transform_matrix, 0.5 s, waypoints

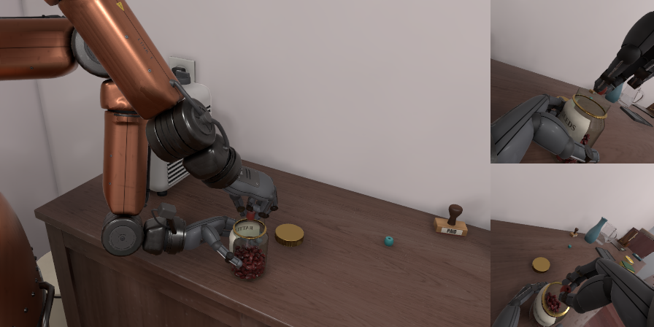R 531 -46 130, 11 29 -95, 94 -35 0, 9, tips 12 28 104, 20 48 106, 5 50 105, -8 36 46. L 529 -41 50, 60 -75 -27, -78 -62 0, 73, tips 13 4 104, 18 -82 105, 3 -82 105, -11 -82 102. Camera 256 -577 527, 39 80 -46, 91 -42 4
right matrix: 0.336 0.935 0.112 0.531 0.889 -0.354 0.290 -0.046 0.311 0.002 -0.951 0.130; gripper: 0.009; thumb: 0.012 0.028 0.104; index: 0.020 0.048 0.106; middle: 0.005 0.050 0.105; ring: -0.008 0.036 0.046
left matrix: 0.169 -0.781 0.601 0.529 -0.208 -0.624 -0.753 -0.041 0.963 0.002 -0.268 0.050; gripper: 0.073; thumb: 0.013 0.004 0.104; index: 0.018 -0.082 0.105; middle: 0.003 -0.082 0.105; ring: -0.011 -0.082 0.102

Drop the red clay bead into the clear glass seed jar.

right matrix: 0.328 0.938 0.109 0.530 0.892 -0.346 0.291 -0.044 0.310 0.002 -0.951 0.130; gripper: 0.000; thumb: 0.013 0.033 0.103; index: 0.019 0.045 0.105; middle: 0.005 0.047 0.104
left thumb: 0.013 0.003 0.104
